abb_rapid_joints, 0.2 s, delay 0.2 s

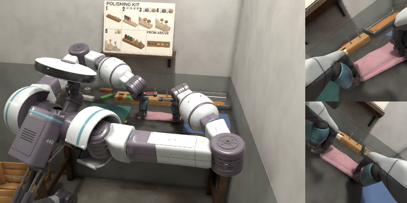R joints -27 101 79 131 77 -57 33, 663 -274 834, 8 4 -100, 91 41 9, 0, tips 23 66 149, 29 83 153, 6 75 154. L joints 150 16 -96 122 75 -104 127, 622 -91 823, 0 0 -100, -91 -42 0, 0, tips 21 -47 153, 29 -64 155, 6 -61 154. Torso joints 167. Base. Camera -586 -866 1582, 78 46 -43, 52 -85 3
T_ROB_R: MoveAbsJ [-27.1,101.1,78.6,130.9,77.4,-57.3,33.2], vmax, fine, tool0;
T_ROB_R: g_MoveTo 0.0;
T_ROB_R: Set_thumb [23.0,66.4,148.6];
T_ROB_R: Set_index [29.4,82.8,153.2];
T_ROB_R: Set_middle [5.8,74.6,153.6];
T_ROB_L: MoveAbsJ [150.1,16.4,-95.9,122.0,75.3,-103.6,126.9], vmax, fine, tool0;
T_ROB_L: g_MoveTo 0.0;
T_ROB_L: Set_thumb [21.5,-46.8,153.5];
T_ROB_L: Set_index [29.4,-64.3,154.6];
T_ROB_L: Set_middle [6.0,-60.7,154.0];
Set_torso [167.2];
Set_base [0.0,0.0,0.0];

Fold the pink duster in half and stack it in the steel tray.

T_ROB_R: MoveAbsJ [-26.3,102.1,78.9,130.0,78.8,-58.6,32.9], vmax, fine, tool0;
T_ROB_R: Set_thumb [23.4,74.5,144.7];
T_ROB_R: Set_index [29.1,76.1,151.4];
T_ROB_R: Set_middle [6.1,70.0,151.6];
T_ROB_L: MoveAbsJ [150.7,16.5,-95.0,121.7,76.1,-104.2,126.3], vmax, fine, tool0;
T_ROB_L: Set_thumb [23.3,-70.0,144.8];
T_ROB_L: Set_index [29.0,-51.4,148.9];
T_ROB_L: Set_middle [6.6,-54.9,150.7];
